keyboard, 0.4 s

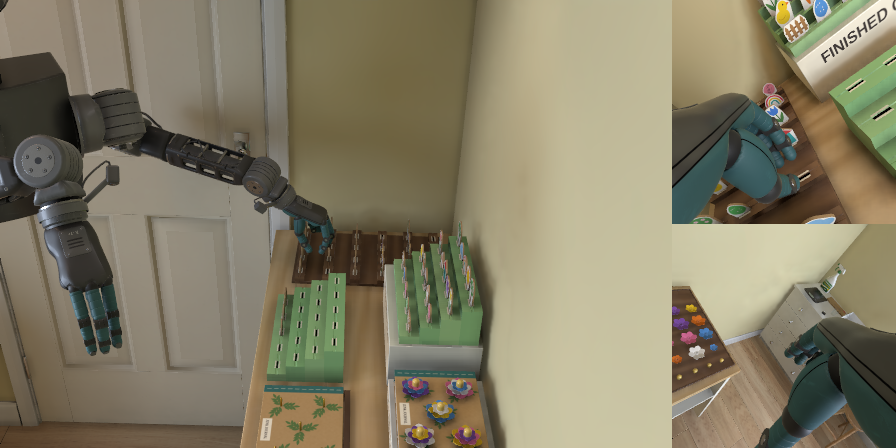R -318 688 860, 0 100 0, 48 0 -88, 96, tips 15 -12 123, 21 106 124, 4 106 125, -13 107 122. L -37 1055 1595, 12 99 -1, -99 12 6, 15, tips 15 -32 124, 24 -62 125, 6 -62 125, -10 -40 66. Base. Camera 1151, 1 53 85, 100 -1 0

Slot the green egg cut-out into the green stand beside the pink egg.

L> d26 w85 x1
